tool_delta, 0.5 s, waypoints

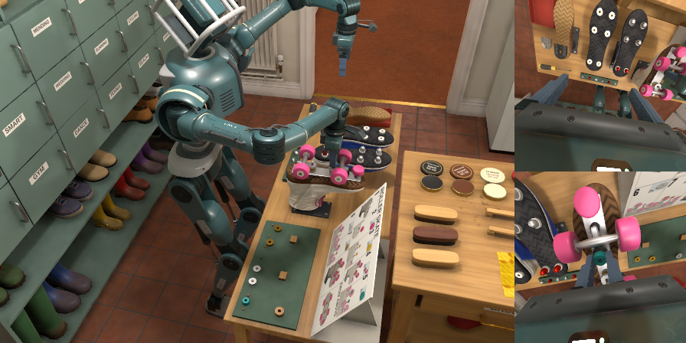R 187 1021 1189, 0 100 0, -28 0 -96, 21. L 253 822 1474, 0 100 0, -27 0 -96, 110. Base. Camera 1257, -4 66 75, 100 7 0

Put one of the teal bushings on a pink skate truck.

R501500503500500500480 L500500500 B500500500
